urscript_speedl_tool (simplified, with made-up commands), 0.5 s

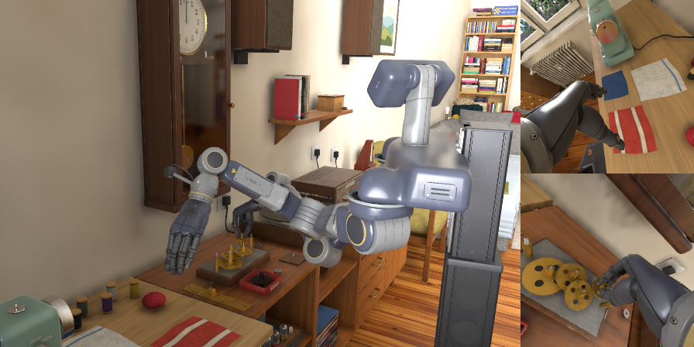R -53 603 1566, -5 100 1, -90 -5 43, 4, tips 15 36 124, 24 55 126, 6 56 125, -10 43 56, -22 41 51. L -179 461 1046, -7 99 14, 32 -11 94, 96, tips 15 12 123, 21 -106 124, 4 -106 125, -13 -107 122, -28 -104 102. Base. Camera 709, 0 24 97, 100 -2 0

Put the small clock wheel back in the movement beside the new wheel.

right: speedl(in_tool([0.000, -0.002, 0.051, 0.00, 0.00, 0.00]), a=5)
right: rq_move(255)
right: set_thumb([-0.003, -0.010, 0.003])
right: set_index([0.001, 0.005, 0.001])
right: set_middle([0.000, 0.004, 0.001])
right: set_ring([0.000, 0.000, 0.000])
right: set_little([0.000, 0.000, 0.000])
left: speedl(in_tool([0.000, 0.000, 0.000, 0.00, 0.00, 0.00]), a=5)
left: rq_move(0)
left: set_thumb([0.000, 0.000, 0.000])
left: set_index([0.000, 0.000, 0.000])
left: set_middle([0.000, 0.000, 0.000])
left: set_ring([0.000, 0.000, 0.000])
left: set_little([0.000, 0.000, 0.000])
set_base([0.000, 0.000, 0.000])
